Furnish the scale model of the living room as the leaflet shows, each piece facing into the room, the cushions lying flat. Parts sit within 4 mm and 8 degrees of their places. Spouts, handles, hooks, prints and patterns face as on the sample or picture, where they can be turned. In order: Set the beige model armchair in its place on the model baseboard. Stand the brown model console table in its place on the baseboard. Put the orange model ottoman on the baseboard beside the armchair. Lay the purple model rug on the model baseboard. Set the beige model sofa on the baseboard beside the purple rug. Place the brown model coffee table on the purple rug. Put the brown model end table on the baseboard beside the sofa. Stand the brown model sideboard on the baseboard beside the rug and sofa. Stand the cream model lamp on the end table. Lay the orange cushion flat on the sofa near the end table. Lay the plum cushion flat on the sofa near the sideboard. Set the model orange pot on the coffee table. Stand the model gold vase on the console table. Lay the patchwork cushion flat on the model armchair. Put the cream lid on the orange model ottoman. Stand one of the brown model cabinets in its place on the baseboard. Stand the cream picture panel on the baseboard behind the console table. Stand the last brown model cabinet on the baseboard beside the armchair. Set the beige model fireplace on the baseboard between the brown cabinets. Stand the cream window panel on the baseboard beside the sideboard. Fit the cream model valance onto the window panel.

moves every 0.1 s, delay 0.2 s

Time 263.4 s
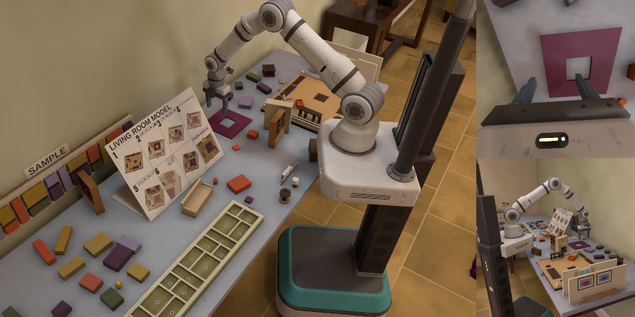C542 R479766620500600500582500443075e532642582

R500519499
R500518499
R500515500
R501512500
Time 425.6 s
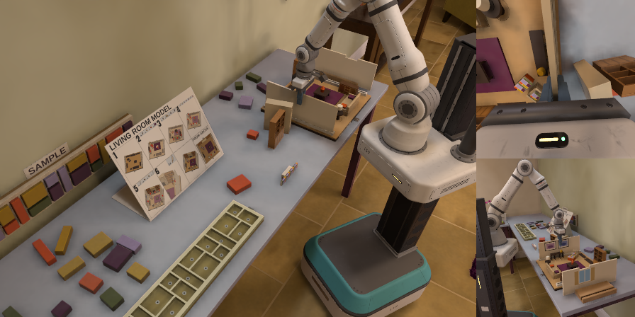C542 R566751613500600500444500417007e602615578

R500505500
hold
hold
R500502500500500500513
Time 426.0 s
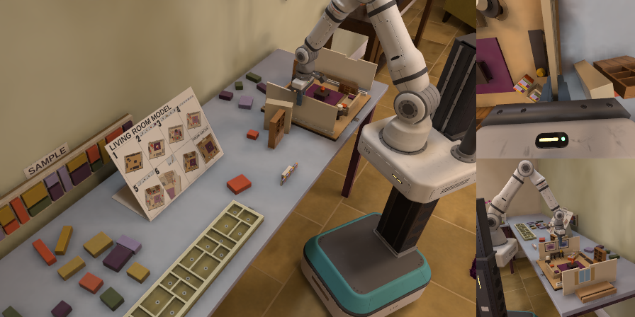C542 R566752613500600500444500417007e602615578

R500500500
hold
hold
hold
hold
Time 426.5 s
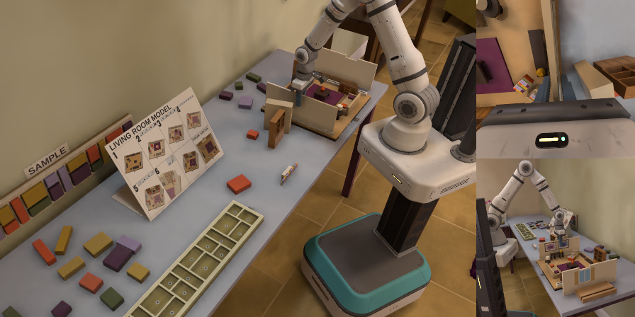C542 R566752613500600500444500417020e602615578

hold
R500488500
R499475499500500500530
R498460497500498500500
R495453495500493500500
R492455491500483500500
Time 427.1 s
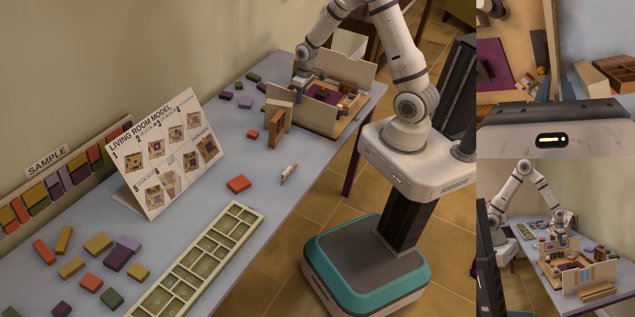C542 R566747613500600500444500417020e604612576

R489464487500474500500
R486475483500470500500
R483483481500469500500
R482492479500468500500
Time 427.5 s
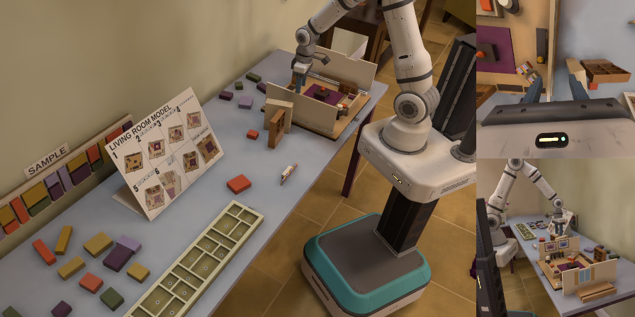C542 R563730609500600500463500407050e611605566

R482499479500468500500
R483504480499469500500
R484507481499470500500
R484508481500470500500
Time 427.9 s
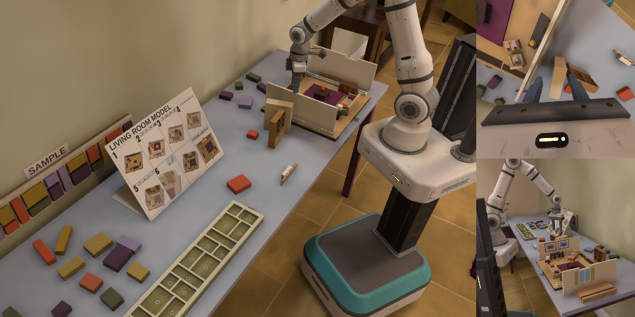C542 R556726600500600501513501401050e610604560

R484510480500469500500
R483511480500469500500
R483513480500469500500
R482515479500469500500
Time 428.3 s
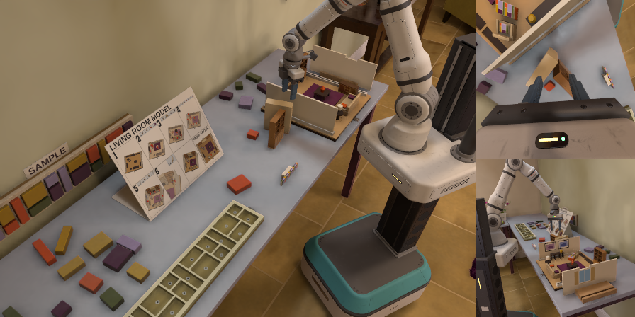C542 R549729592500600500554500416050e604605558

R483517478500471500500
R486517483499478501500
R491516489499485501500
R496510496500492500500
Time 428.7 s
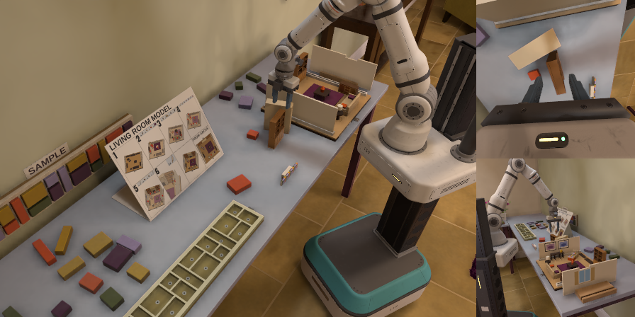C542 R542736583501600501583500445050e597609557

hold
hold
hold
hold
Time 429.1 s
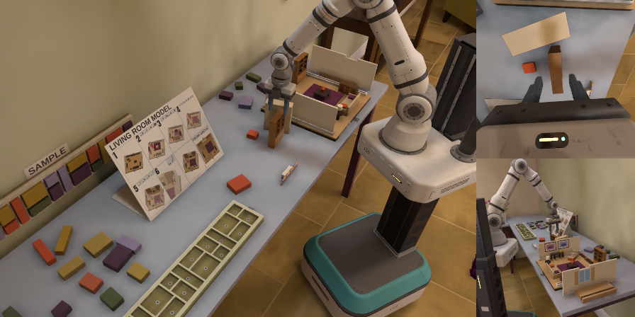C542 R540739582500600500589500454050e595610557

hold
R500503499
R501508498
R501515498
R501520499
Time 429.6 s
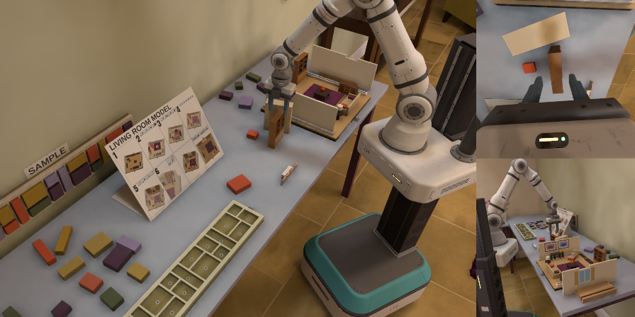C542 R540740582500600500589500454050e595610557

R500521500
R500519500
R500516500
R501513500
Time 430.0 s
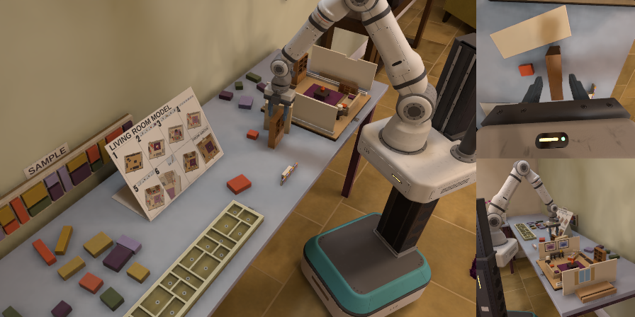C542 R540747581500600500589500454050e590614559

R500507501
hold
R500500500
R501500499500500501471
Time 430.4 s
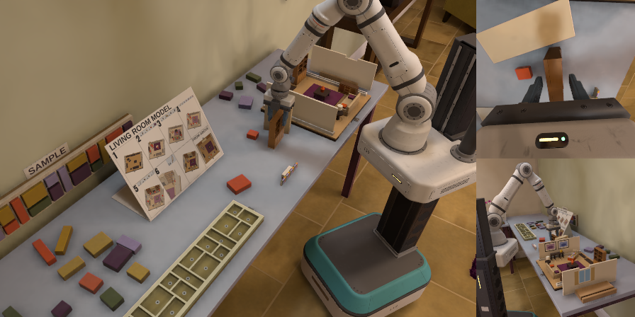C542 R540752581500600500589500453050e587617560

hold
R500500500500500500500
hold
hold
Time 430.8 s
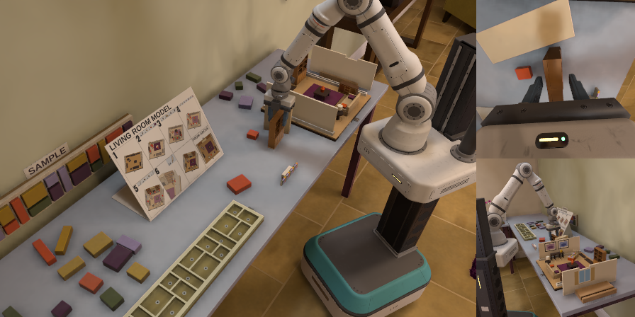C542 R540752581499600500589501454043e587616560

hold
hold
hold
hold
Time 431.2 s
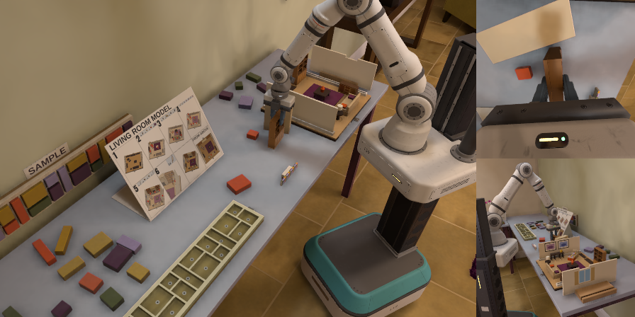C542 R540752581500600500589500454026e587617560

hold
R500488500
R500475500
R500458500
R500448500
R499441501
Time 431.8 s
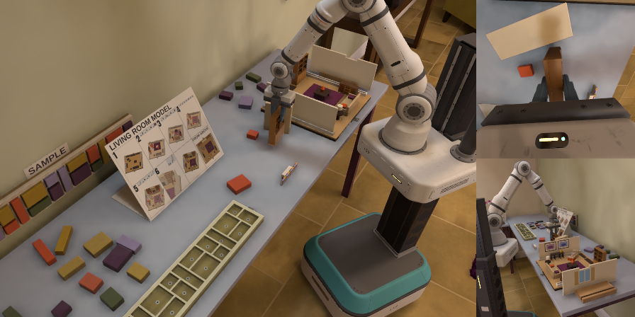C542 R540746581500600500589500454026e590614559

R499439501
R500438505500501500500
R501441512500502500500
R501453528
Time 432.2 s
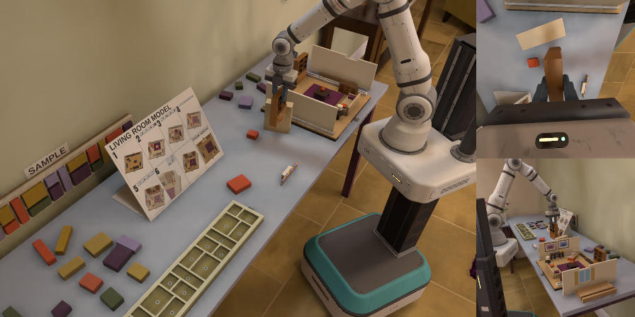C542 R540722581500600500588500453026e603605553

R501468543500502500500
R502484555500502500500
R503494560500502500500
R504499562500502500500
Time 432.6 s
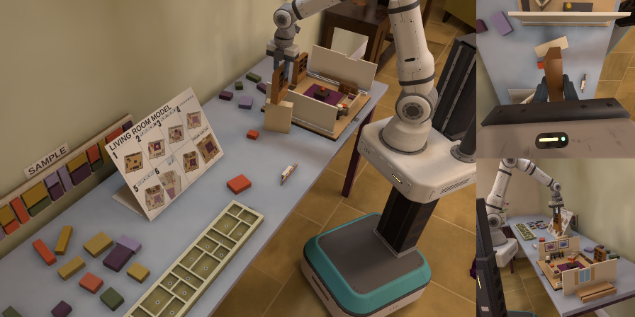C542 R541704597500600500587500451026e611602555

R503499563500502500500
R503498562501502500500
R504499562501502500500
R504502561501502500500
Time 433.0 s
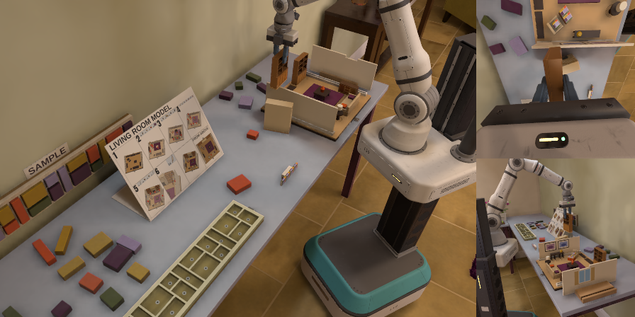C542 R542703623500600500586500448026e607608568

R503509558500502500500
R502527544500502500500
R501546527500502500500
R501558512501502500500
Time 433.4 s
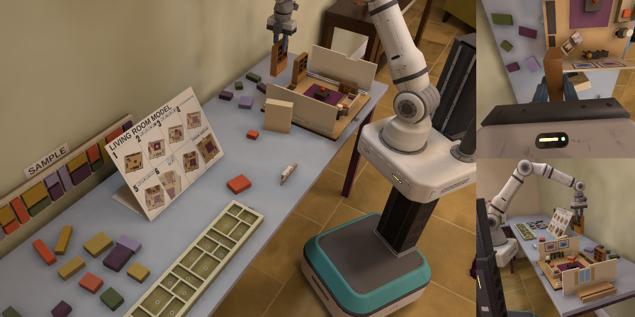C542 R544708646500600499584500446026e603617582

R500561504
R500559500500501500500
R500553498500501500500
R501541498
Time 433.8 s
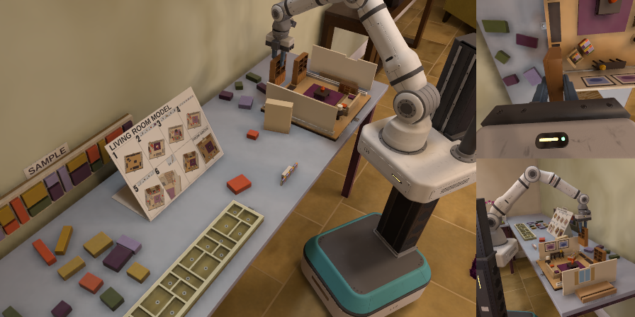C542 R544729649500600500583500444026e598624588

R501528499
R500514499
R500505500
hold
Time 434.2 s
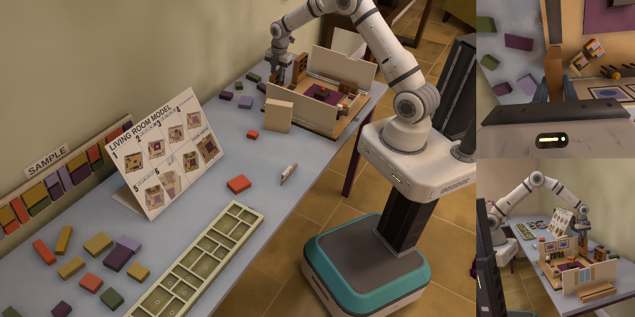C542 R544745649500600500583500444026e594632593

hold
hold
R501501499
R501503499500501501500
R501505500
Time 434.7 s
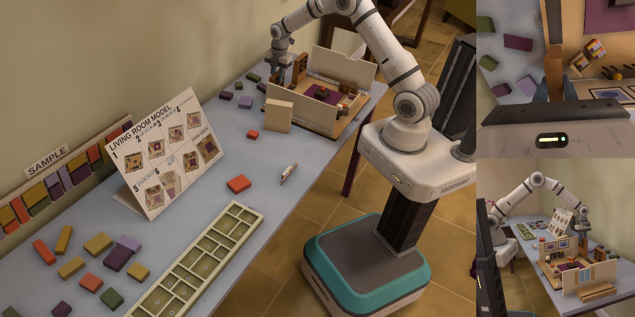C542 R544746649500600500583500444026e594632593

R500505500
R500505500
R500505500
R501504500
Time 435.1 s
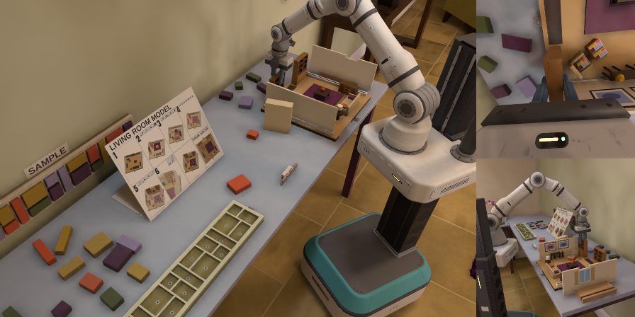C542 R544748649499600500582501443026e594633594

hold
hold
hold
R499501500500500500512
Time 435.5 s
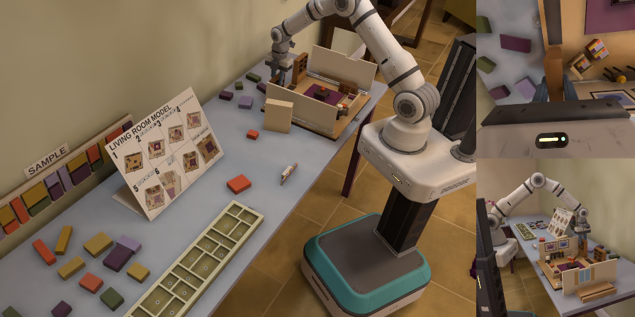C542 R544749649499600500582501443026e593633594

hold
R500500500
hold
hold
hold
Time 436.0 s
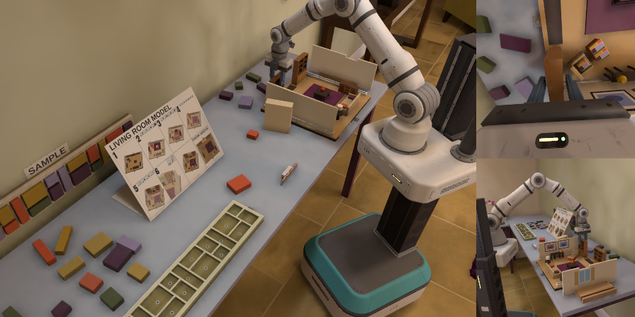C542 R544749649500600500582501443038e593634594

R500489500
R500475499500501500522
R500460497500506500500
R500455493500513500500
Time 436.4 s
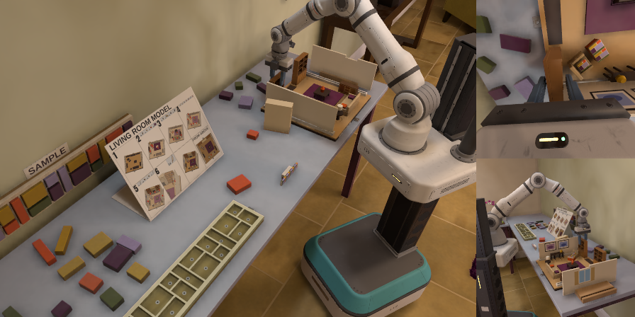C542 R544748649499600500582501443038e594633594

R499465479500521500500
R499480464500527500500
R499494456500531499500
R499500456499532499500
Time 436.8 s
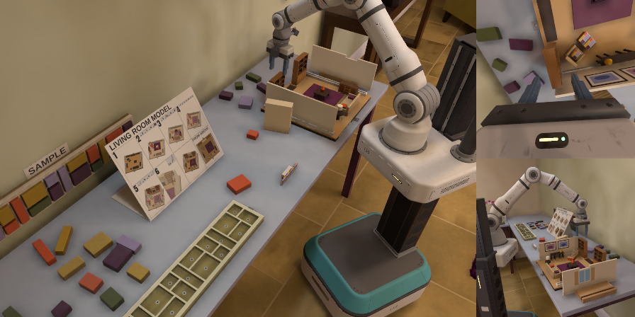C542 R544732645499600501571501430060e598624587

R499504458499532500500
R499504458499531500500
R499503457500531500500
R499504457500531500500
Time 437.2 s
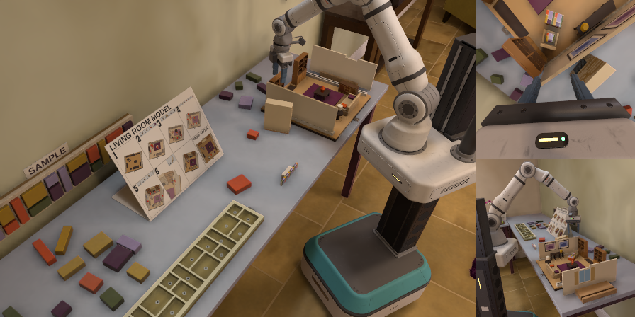C542 R544731625500600501529501404060e599615576

R500506457499529500500
R500508459499526500500
R500513472500519500500
R499516486500512500500
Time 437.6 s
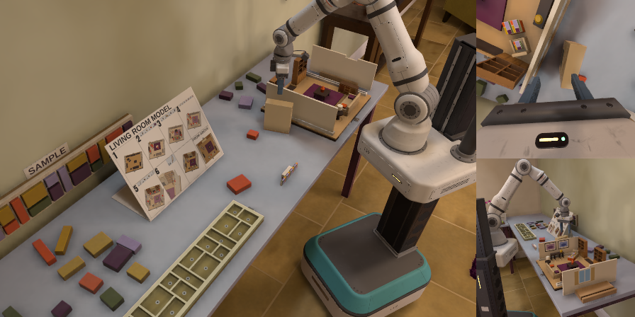C542 R543733610500600501492501400060e599612569

R500512496499506500500
hold
hold
hold
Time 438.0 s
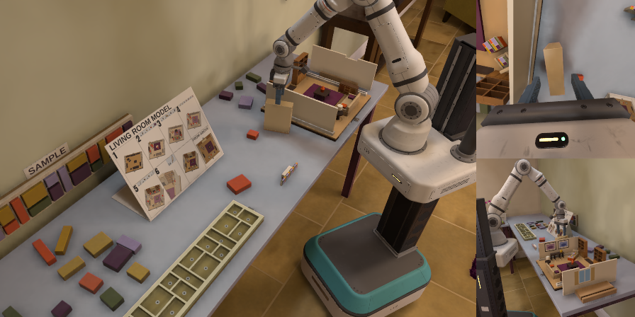C542 R543739602500600500472500404060e597613567

hold
hold
R500504500500499500500
R500509501500498500500
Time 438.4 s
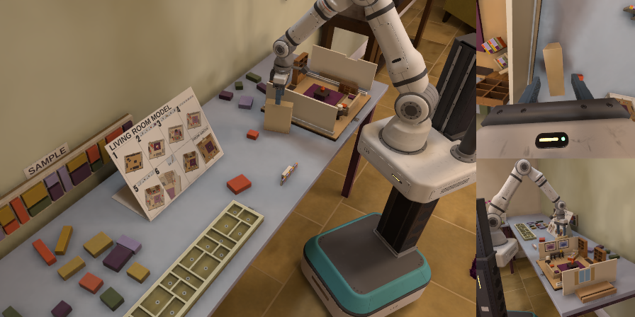C542 R543739602500600500472500404060e597613567

R500515501
R500518501
R500519500
R500518500
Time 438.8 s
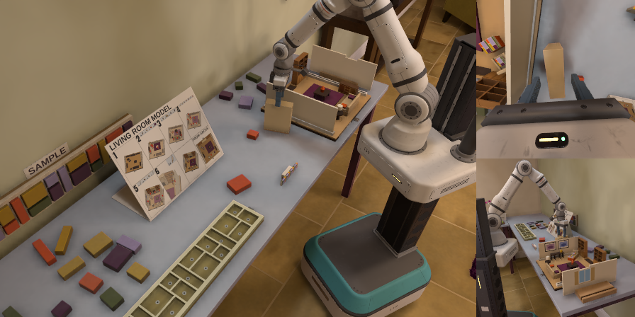C542 R543743602500600500474500404060e594615569

R500515499
R500512499
R500507500
hold
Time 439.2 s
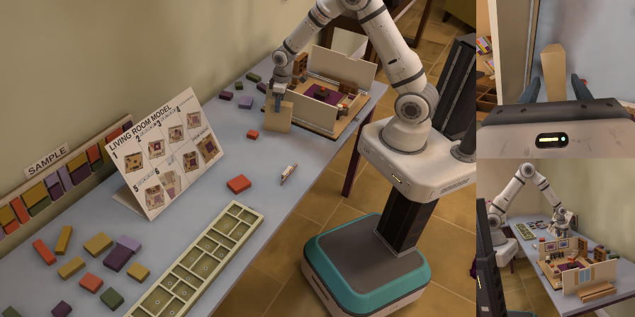C542 R543750602500600500474500404060e591618571

hold
R500499500500500500472
hold
hold
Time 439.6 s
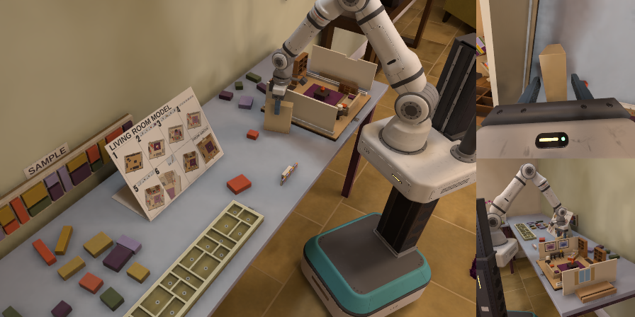C542 R543751602500600500474500404060e590619571

hold
hold
hold
hold
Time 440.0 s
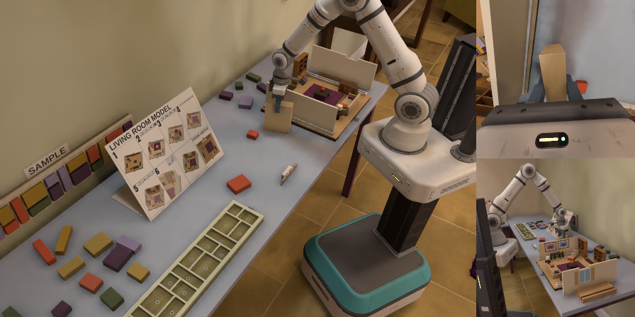C542 R543751602500600500474500404036e590619571

hold
R500488500
R500475500
R500457500
R500445501
R499438502
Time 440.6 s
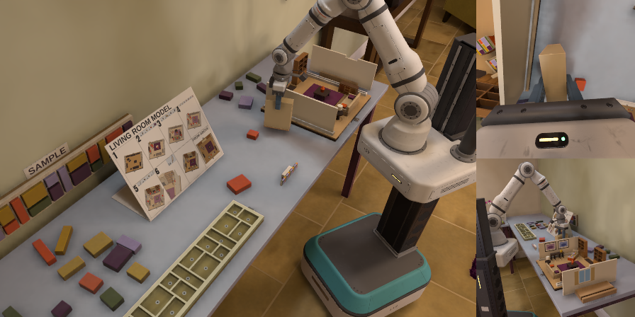C542 R543742602500600500474500404036e595614568

R500438505500501500500
R503441513500506500500
R506448523500512500500
R509463534500521500500
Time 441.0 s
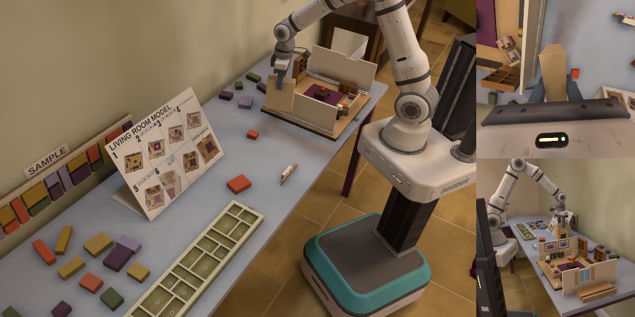C542 R544718604500600500471500404036e606606562

R510479541501528500500
R510489542501531500500
R509490539500532500500
R509490536500532500500
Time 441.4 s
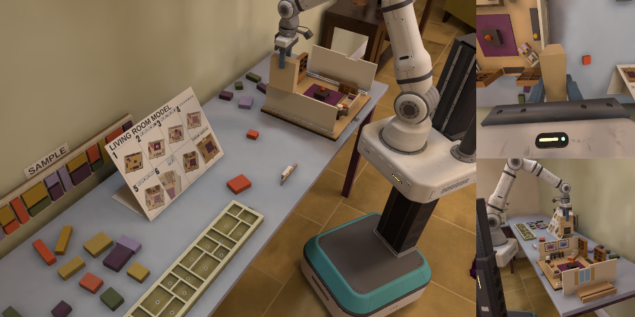C542 R548707620500600500439500421036e610605566

R509491535500532500500
R509491534501532500500
R509491533500532500500
R509491533500531500500
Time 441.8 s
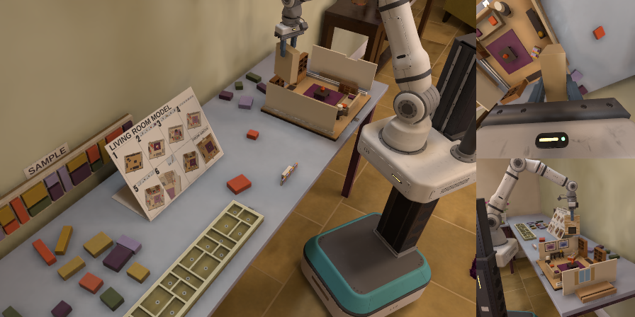C542 R551704632500600500413500451036e610607571

R509491534500531500500
R509491534501532500500
R509491535501532500500
R509490537500532500500
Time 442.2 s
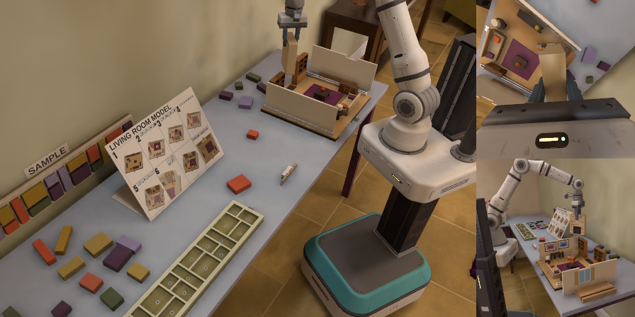C542 R555700648500600500400500500036e610612580

R510492539500531500500
R510505539500530500500
R510521536500527500500
R507541525500517500500
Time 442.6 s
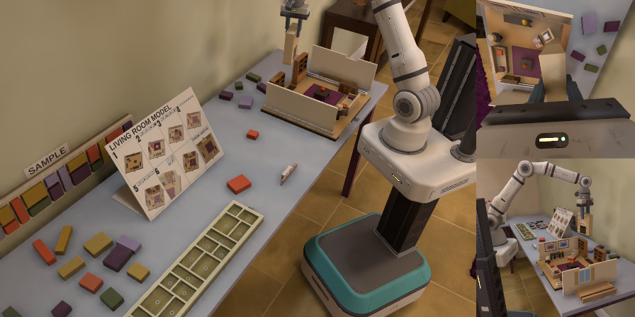C542 R558698662500600500408500538036e610616587

R504554514
R502560504
R500560500500500500500
R500558499
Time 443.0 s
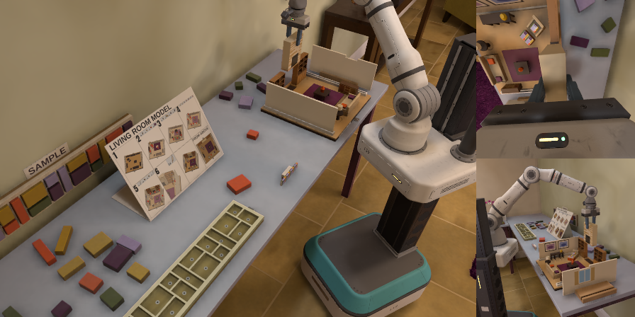C542 R561719671500600500417500556036e607627598

R500554498
R500541499
R501528499
R500513499
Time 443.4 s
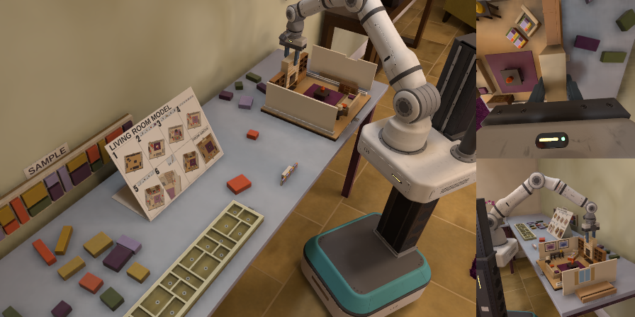C542 R561741671500600500418500557036e603636604

hold
R500498500
hold
hold
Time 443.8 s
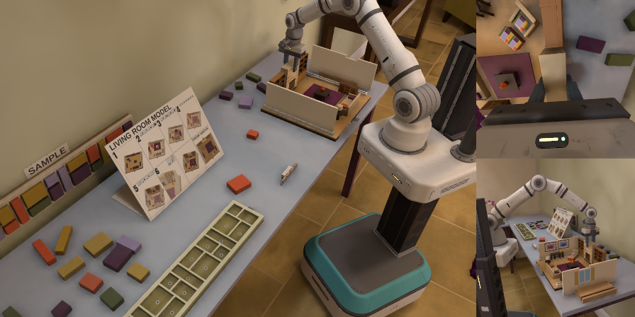C542 R561745671500600500418500557036e603637605

hold
R500500500
R501502500
R501504500
R501504500
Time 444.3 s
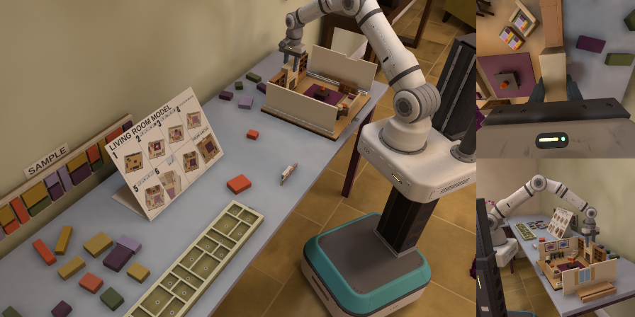C542 R561745671500600500417500556036e603638605

R500504500
R500504500
R500503500
hold
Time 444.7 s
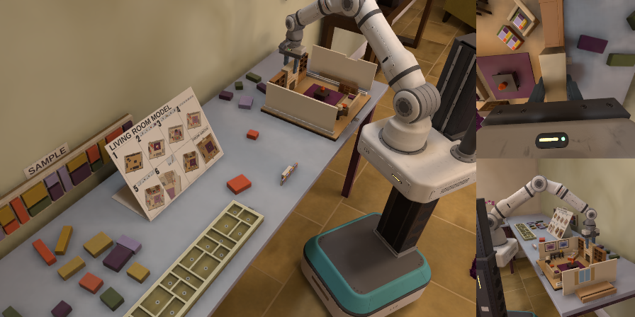C542 R561748671500600500417500556036e602639606

hold
R500501500500499500512
hold
hold
hold
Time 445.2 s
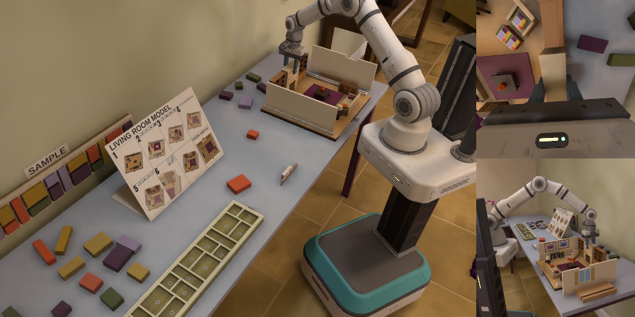C542 R561748671500600500417500556036e602639605

hold
hold
hold
hold
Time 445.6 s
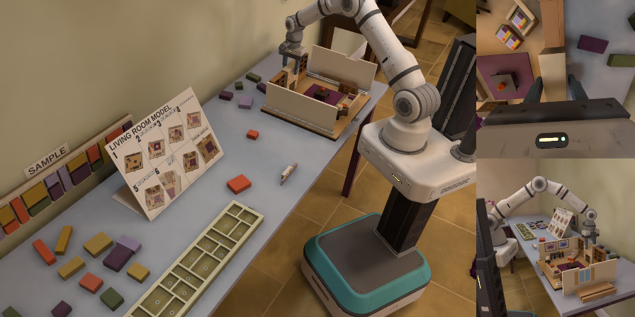C542 R561748671500600500417500556048e602639606

R500488500
R501475501
R506459503500502500500
R513451505500505500484
R523449511500513500500
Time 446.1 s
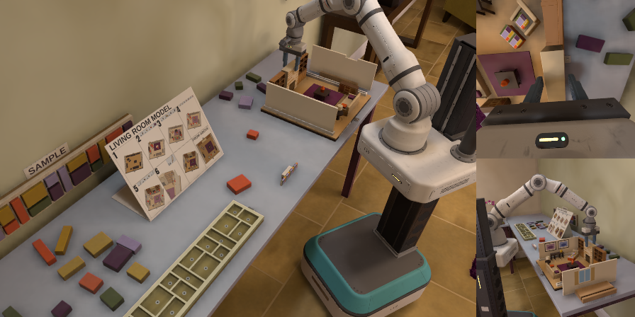C542 R561742671500600500417500556048e603637604

R534456516500522500500
R543468520500529500500
R547480522499532500500
R548491522499532499500
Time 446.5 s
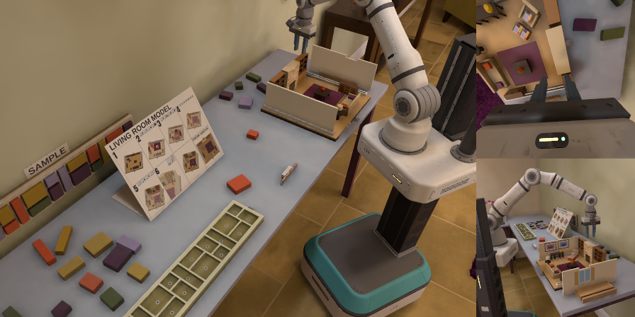C542 R575721678499600501436499577032e613627601

R547498522500532499500
R546502521500532499500
R545504520500532500500
R545506521500532500500
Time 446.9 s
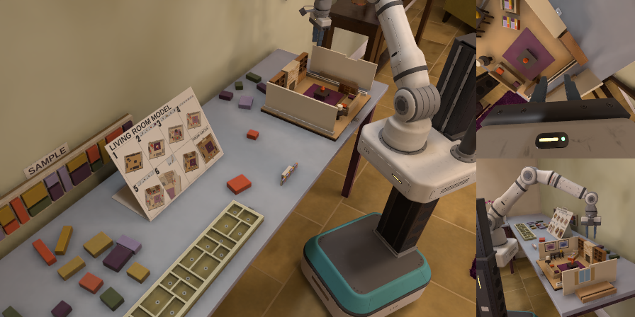C542 R592719686500600500471500596032e620627604

R546509521500532500500
R547513522500532499500
R547518522500531499500
R542525519501528499500
